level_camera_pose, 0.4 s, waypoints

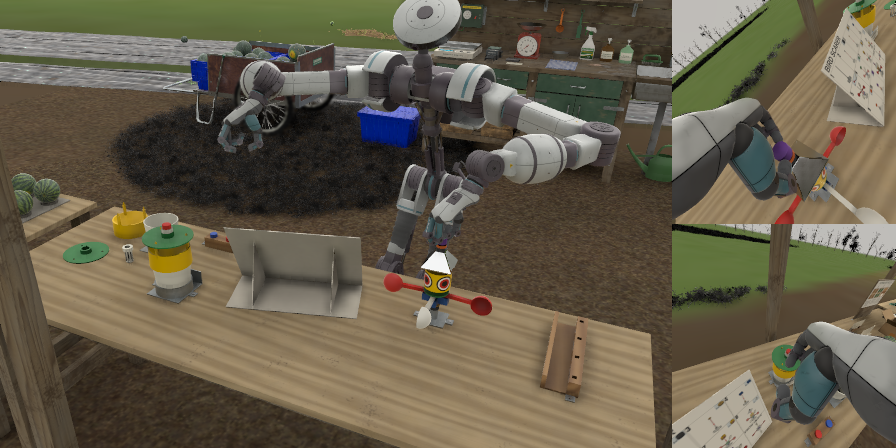R -285 631 1753, 12 93 -35, -95 0 -32, 20, tips 24 30 133, 25 87 135, 8 54 93. L 321 813 1506, -1 100 2, 80 -1 60, 19, tips 25 -31 133, 25 -86 136, 9 -54 92. Base. Camera 1085, 1 45 89, 100 -1 0
R429658688512593465405500468020t500500500i500500500m500500500 L580703627499600502580499560019t500500500i500500500m500500500 B500500500

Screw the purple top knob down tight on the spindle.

R429658688512593465405500468021m500500499 L581703627500600502526498597019
